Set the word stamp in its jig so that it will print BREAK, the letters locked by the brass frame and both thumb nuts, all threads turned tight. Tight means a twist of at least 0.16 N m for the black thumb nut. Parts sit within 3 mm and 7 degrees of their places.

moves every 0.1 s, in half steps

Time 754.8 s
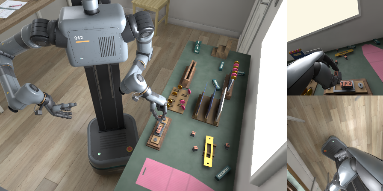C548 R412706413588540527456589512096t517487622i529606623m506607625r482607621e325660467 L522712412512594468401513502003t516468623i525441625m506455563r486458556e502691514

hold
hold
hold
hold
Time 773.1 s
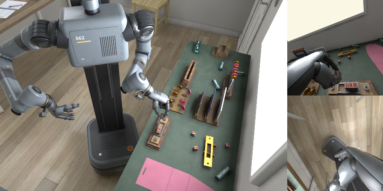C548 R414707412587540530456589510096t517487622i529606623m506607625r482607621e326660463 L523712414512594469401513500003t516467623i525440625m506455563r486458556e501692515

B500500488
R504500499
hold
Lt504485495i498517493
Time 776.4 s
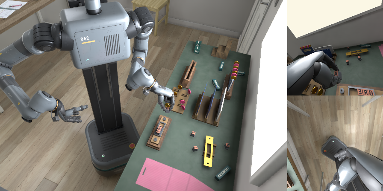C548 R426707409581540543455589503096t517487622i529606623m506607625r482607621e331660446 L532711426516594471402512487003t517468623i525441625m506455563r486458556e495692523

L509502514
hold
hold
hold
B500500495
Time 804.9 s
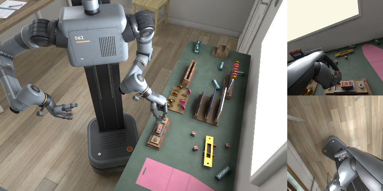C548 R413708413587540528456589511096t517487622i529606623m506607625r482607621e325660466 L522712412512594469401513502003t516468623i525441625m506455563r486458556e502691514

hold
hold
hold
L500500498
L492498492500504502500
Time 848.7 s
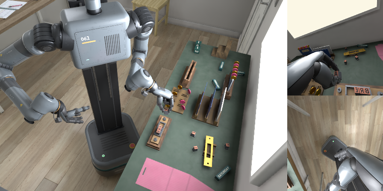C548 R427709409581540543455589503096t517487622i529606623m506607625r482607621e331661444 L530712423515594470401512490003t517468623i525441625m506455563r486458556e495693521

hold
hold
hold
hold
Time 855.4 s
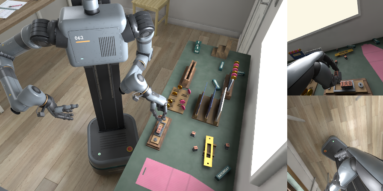C548 R414709413587540528456589511096t517487622i529606623m506607625r482607621e326661465 L522712412511594469401512503003t517468623i525441625m506455563r486458556e502692514

hold
hold
hold
hold
L500500498
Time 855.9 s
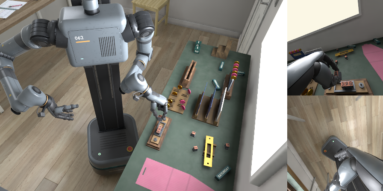C548 R414709413587540528456589511096t517487622i529606623m506607625r482607621e326661464 L522712412511594469401512502003t517468623i525441625m506455563r486458556e502692514

L492498492500504500500
L484496483500506500500
L481500480500508500500
L481502480498508500500
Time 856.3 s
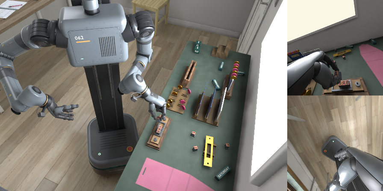C548 R414709413587540528456589511096t517487622i529606623m506607625r482607621e326661464 L519711409510594468401512506003t517468623i525441625m506455563r486458556e502693511

L489502488
hold
L500500500
hold
B500500502
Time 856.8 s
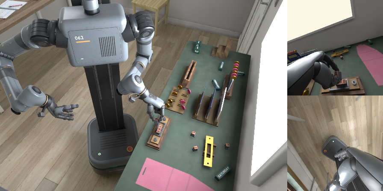C548 R414709413587540528456589511096t517487622i529606623m506607625r482607621e326661465 L518712407509594468401512508003t517468623i525441625m506455563r486458556e502693510

B500500512
B500500529
R502500500 L502500502 B500500546
B500500553
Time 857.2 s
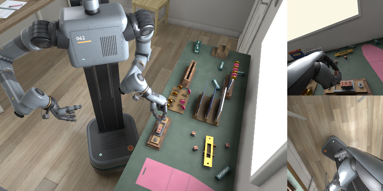C548 R419709411585540535455589508096t517487622i529606623m506607625r482607621e328661456 L523712414512594468401512500003t517468623i525441625m506455563r486458556e500693515

B500500547
B500500532
hold
hold
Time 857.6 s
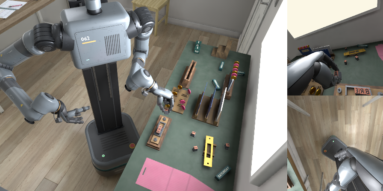C548 R427709409581540543454589503096t517487622i529606623m506607625r482607621e331661444 L531712423515594470401512490003t517468623i525441625m506455563r486458556e496693521

L498500498
hold
hold
hold
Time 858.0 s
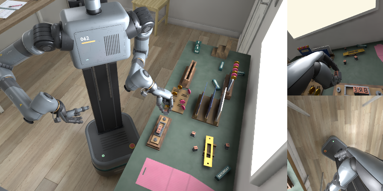C548 R427709409581540543455589503096t517487622i529606623m506607625r482607621e331661445 L530712422514594470401512491003t517468623i525441625m506455563r486458556e496693521

hold
L500500502
L507498511502496500500
L513496520502494502500
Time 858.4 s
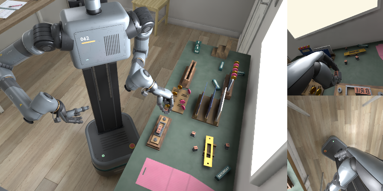C548 R427709409581540543455589503096t517487622i529606623m506607625r482607621e331661445 L531711423515594471401512489003t517468623i525441625m506455563r486458556e496693521

L516500523500492500500
L516504523500492498500
L509502514
hold
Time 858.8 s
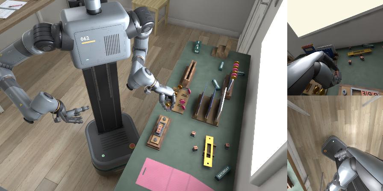C548 R427709409581540543455589503096t517487622i529606623m506607625r482607621e331661445 L534712427517594471402513485003t517468623i525441625m506455563r486458556e495691524

hold
hold
B500500495
B500500480
B500500462
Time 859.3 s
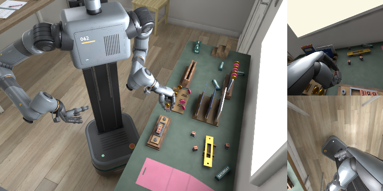C548 R425709409582540541455589504096t517487622i529606623m506607625r482607621e330661447 L533712425516594471402513487003t517468623i525441625m506455563r486458556e496691523

R498500500 B500500449
R496500501 L496498499 B500500449
B500500460
B500500479
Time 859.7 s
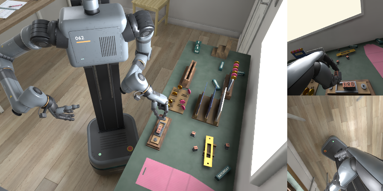C548 R414709413587540529456589511096t517487622i529606623m506607625r482607621e326661464 L522712413512594469401513501003t517468623i525441625m506455563r486458556e501692514

R504500499 L504502501
hold
hold
hold
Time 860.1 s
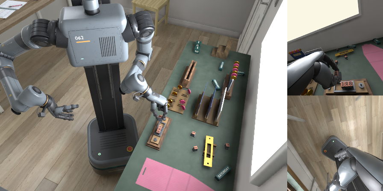C548 R414709413587540528456589511096t517487622i529606623m506607625r482607621e326661464 L522712412511594469401513502003t517468623i525441625m506455563r486458556e501691514

hold
hold
hold
L492498492500504502500
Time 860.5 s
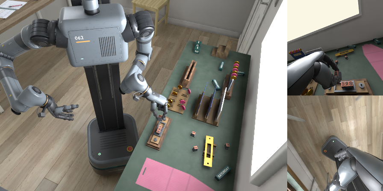C548 R414709413587540528456589511096t517487622i529606623m506607625r482607621e326661464 L522712412511594469401513502003t517468623i525441625m506455563r486458556e501691514

L484496483500506502500
L481498478500508500500
L481502480500508500500
L489504488
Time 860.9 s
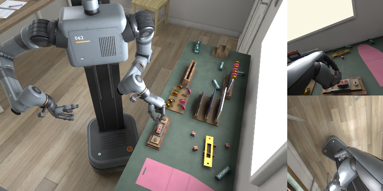C548 R414709413587540528456589511096t517487622i529606623m506607625r482607621e326661464 L518712408509594468401512507003t517468623i525441625m506455563r486458556e501693511

hold
hold
hold
B500500505
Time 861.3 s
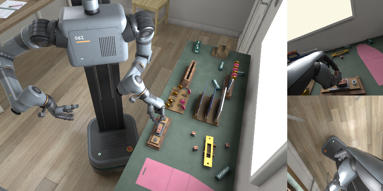C548 R414709413587540528456589511096t517487622i529606623m506607625r482607621e326661464 L518712408509594468401512508003t517468623i525441625m506455563r486458556e501693510

B500500520
B500500538
B500500551
R504500499 L502500502 B500500551
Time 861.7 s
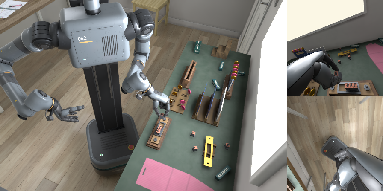C548 R423709410583540538455589506096t517487622i529606623m506607625r482607621e328661453 L527712417513594470401512496003t517468623i525441625m506455563r486458556e498693516

B500500540
B500500521
hold
R496500501 L498498498
